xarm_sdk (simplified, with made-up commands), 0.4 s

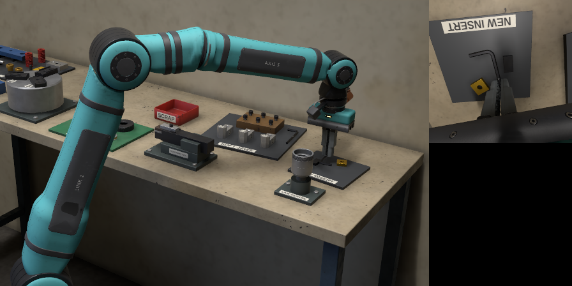R 817 -32 897, 0 0 -100, -62 78 0, 4. Base. Camera -114 -1484 1679, 35 84 -41, 93 -38 2
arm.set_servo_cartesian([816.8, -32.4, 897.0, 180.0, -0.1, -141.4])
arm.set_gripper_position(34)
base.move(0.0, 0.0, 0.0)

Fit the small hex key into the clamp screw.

arm.set_servo_cartesian([781.3, -9.8, 1002.7, 161.9, 9.9, -153.5])
arm.set_gripper_position(0)
base.move(0.1, -0.1, 0.0)
